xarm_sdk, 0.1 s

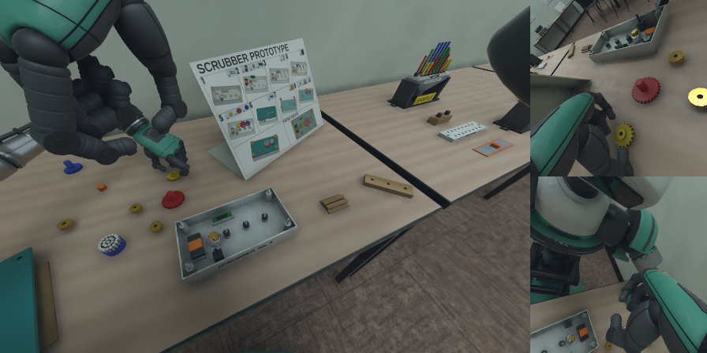R 378 106 274, -1 0 -100, -91 41 1, 10, tips 18 29 106, 17 65 108, 6 43 74, -10 40 66, -22 39 60. L 599 259 11, 0 -1 -100, 29 96 -1, 29, tips 16 -16 107, 16 -77 107, 6 -43 74, -10 -41 66, -21 -39 60. Base. Head 0 26. Camera 244 0 370, 69 0 -72, 0 -100 0
right.set_servo_cartesian([377.7, 106.0, 273.6, 179.5, -0.1, -114.4])
right.set_gripper_position(88)
right.move_thumb(17.7, 29.1, 106.4)
right.move_index(17.4, 65.0, 107.9)
right.move_middle(6.5, 43.1, 73.8)
right.move_ring(-9.7, 40.2, 65.7)
right.move_little(-21.7, 38.7, 59.5)
left.set_servo_cartesian([599.1, 259.2, 11.3, -179.7, 0.0, 163.0])
left.set_gripper_position(259)
left.move_thumb(15.6, -16.0, 107.1)
left.move_index(16.0, -77.4, 107.3)
left.move_middle(6.5, -43.1, 73.6)
left.move_ring(-9.5, -40.6, 65.8)
left.move_little(-21.0, -38.8, 59.7)
base.move(0.0, 0.0, 0.0)
head.move(0.0, 25.6)

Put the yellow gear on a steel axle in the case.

right.set_servo_cartesian([377.6, 106.1, 273.7, 179.5, -0.1, -114.4])
right.move_thumb(17.6, 29.5, 106.4)
right.move_index(17.3, 64.8, 107.8)
right.move_middle(6.4, 43.2, 73.4)
right.move_ring(-10.0, 40.7, 65.6)
right.move_little(-21.5, 38.7, 59.5)
left.set_servo_cartesian([600.4, 260.3, 5.8, -179.7, 0.0, 166.5])
left.set_gripper_position(257)
left.move_thumb(15.6, -15.9, 107.2)
left.move_index(15.8, -78.0, 107.2)
left.move_middle(6.5, -43.2, 72.9)
left.move_little(-20.7, -38.7, 59.7)
base.move(-0.1, -0.1, 0.0)
